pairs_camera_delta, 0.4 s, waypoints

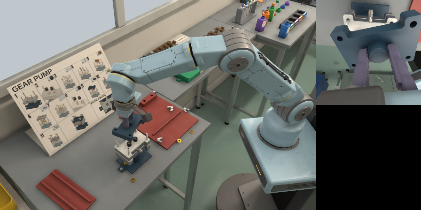R -106 63 950, -1 73 68, 42 -61 67, 27. Base. Camera 884, 0 -73 -68

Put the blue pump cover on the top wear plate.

position x=+6 y=+20 z=-4 rotation rx=-0.1 ry=+10.6 rz=+9.4 grip=-27 | base forward=+0 left=+0 turn_left=+0.0
